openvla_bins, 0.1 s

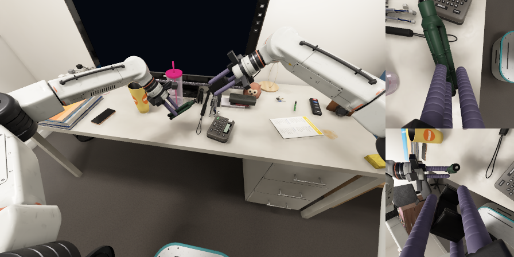R 92 -164 600, -73 37 57, 52 -23 82, 41. L -85 -82 724, 54 59 60, 11 66 -75, 21. Camera 599, 0 -70 -72

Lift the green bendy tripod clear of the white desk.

123 127 129 128 128 128 70 126 126 126 131 141 132 38
